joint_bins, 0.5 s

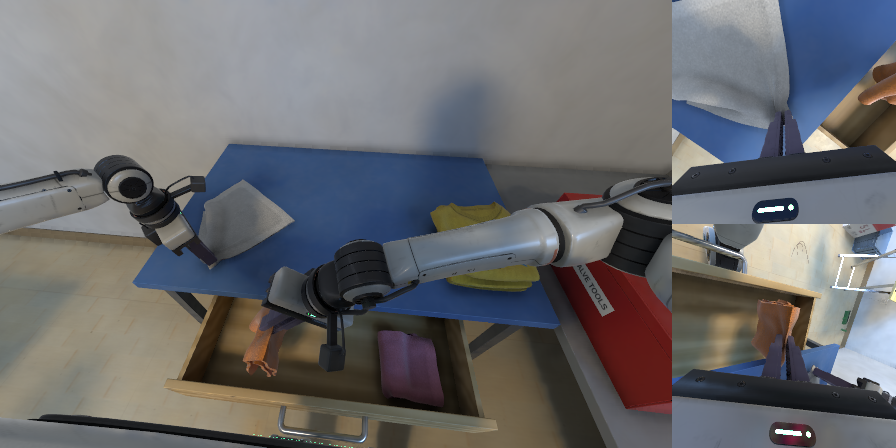R joints 80 14 -105 113 -115 43 -73, 307 145 843, -1 59 -81, 0 81 59, 8. L joints 73 68 -90 102 82 -68 -9, 458 344 808, 11 -10 -99, -69 -73 0, 5. Torso joints 352. Base. Head 6 49. Camera 148 8 1319, 66 7 -75, 10 -99 0

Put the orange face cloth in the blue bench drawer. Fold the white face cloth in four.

98 108 124 95 97 108 131 8 133 135 124 91 154 121 8 13 128 128 128 128 128 128
